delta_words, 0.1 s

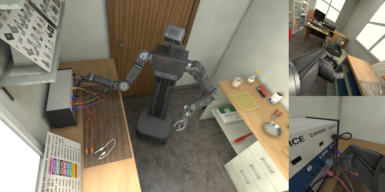R -530 1154 1102, -58 79 -21, -37 -2 93, 0, tips 8 37 105, 15 39 104, 5 39 58, -8 33 50, -18 33 45. L 322 1080 625, -87 37 -34, -40 -11 91, 13, tips 13 -21 104, 13 -57 105, 5 -36 63, -8 -34 55, -18 -33 50. Base. Camera 1282, 6 76 65, 100 -8 0

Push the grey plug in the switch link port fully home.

R left 9 down 2 near 6 tipaway 0t507520493i503486494m500500497r500500499l500501498 L left 1 open 1i500500500m500499499r500500500l500500499 B500500500
